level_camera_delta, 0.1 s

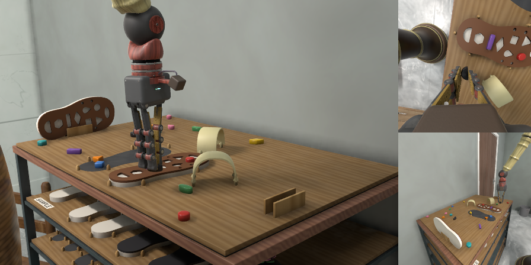R -108 281 940, 1 100 -1, 57 0 82, 19. Base. Camera 369, -1 24 97, 100 3 0

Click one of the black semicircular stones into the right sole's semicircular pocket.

R460506535501514500491 B500500500
